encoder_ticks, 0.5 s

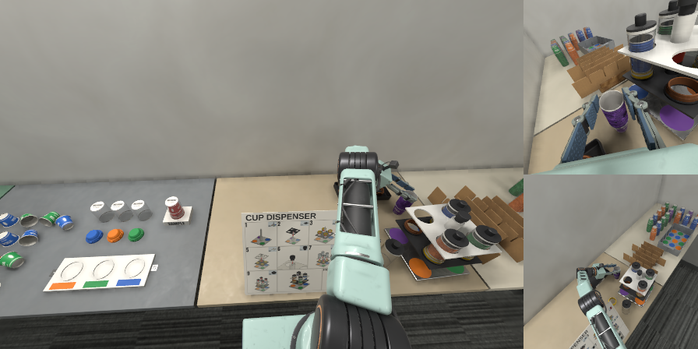R joints 20 82 -14 46 124 -69 121, 523 -522 131, -36 -83 -42, -91 40 0, 51. Torso joints 413. Base. Camera 2 130 774, 72 -4 -69, -6 -100 0
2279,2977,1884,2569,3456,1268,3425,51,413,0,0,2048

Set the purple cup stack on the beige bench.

2277,2975,1882,2579,3452,1277,3430,68,413,0,0,2048
